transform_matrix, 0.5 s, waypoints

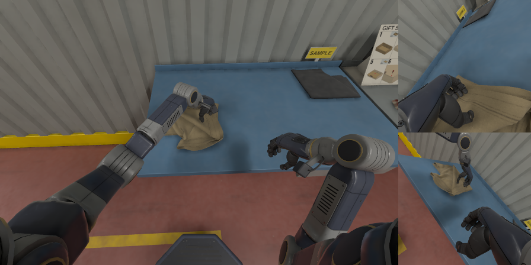R 374 -254 953, 0 0 -100, 91 41 0, 34, tips 15 22 124, 21 71 125, 4 71 125, -12 72 121, -27 74 109. L 652 -33 858, 2 0 -100, -81 59 -2, 41, tips 15 -18 124, 21 -74 125, 4 -75 125, -12 -75 122, -28 -77 109. Base. Head 0 53. Camera 108 -1 1447, 61 0 -80, 0 -100 0
right matrix: -0.412 0.911 -0.001 0.374 0.911 0.412 -0.001 -0.254 0.000 -0.001 -1.000 0.953; gripper: 0.034; thumb: 0.015 0.022 0.124; index: 0.021 0.071 0.125; middle: 0.004 0.071 0.125; ring: -0.012 0.072 0.121; little: -0.027 0.074 0.109
left matrix: -0.585 -0.811 0.019 0.652 -0.811 0.586 -0.001 -0.033 -0.010 -0.015 -1.000 0.858; gripper: 0.041; thumb: 0.015 -0.018 0.124; index: 0.021 -0.074 0.125; middle: 0.004 -0.075 0.125; ring: -0.012 -0.075 0.122; little: -0.028 -0.077 0.109
base: 0.000 0.000 0.000
head: 0.001 0.918

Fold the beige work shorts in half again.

right matrix: -0.412 0.911 -0.001 0.374 0.911 0.412 -0.001 -0.254 0.000 -0.002 -1.000 0.953; index: 0.021 0.072 0.125
left matrix: -0.585 -0.811 0.021 0.651 -0.811 0.585 -0.002 -0.033 -0.011 -0.018 -1.000 0.844; gripper: 0.042; thumb: 0.014 -0.018 0.124; ring: -0.012 -0.074 0.122; little: -0.027 -0.078 0.109
head: 0.002 0.917
